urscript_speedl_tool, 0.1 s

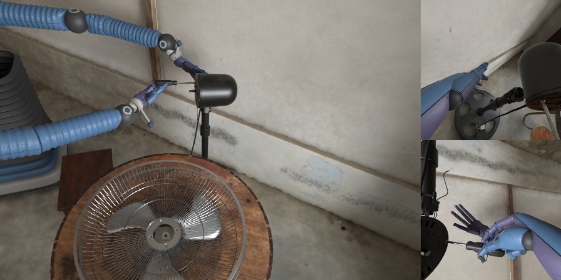R -164 785 1060, 74 -41 54, -23 59 77, 16, tips 15 25 144, 24 53 142, 7 60 143, -9 35 58. L -55 853 1152, 15 49 -86, -80 -45 -40, 5, tips 62 -120 84, 26 -137 132, -5 -143 138, -21 -132 135. Camera 1616, 3 73 68, 100 -5 0

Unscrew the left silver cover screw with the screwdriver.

speedl(in_tool([-0.012, 0.008, -0.014, -0.19, 0.04, -0.25]), a=5) # right
rq_move(253) # right
set_thumb([0.000, 0.000, 0.000]) # right
set_index([0.000, 0.000, 0.000]) # right
set_middle([0.000, 0.000, 0.000]) # right
set_ring([0.000, 0.000, 0.000]) # right
speedl(in_tool([0.000, -0.001, -0.001, 0.00, 0.00, 0.00]), a=5) # left
rq_move(244) # left
set_thumb([0.000, 0.000, 0.000]) # left
set_index([0.000, 0.000, 0.000]) # left
set_middle([0.000, 0.000, 0.000]) # left
set_ring([0.000, 0.000, 0.000]) # left
